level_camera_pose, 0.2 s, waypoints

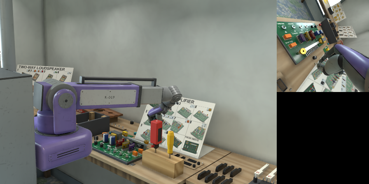R 106 509 1551, 16 95 26, -88 2 48, 0, tips 20 40 122, 22 57 121, 6 29 74, -8 26 70, -18 29 63. Base. Camera 646, 1 21 98, 100 -3 0
R527627638516595526412502548000t500500500i500500500m500500500r500500500l500500500 B500500500

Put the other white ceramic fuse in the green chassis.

R513627643511595529406501533000t501508497i499493498r500500498l500501502
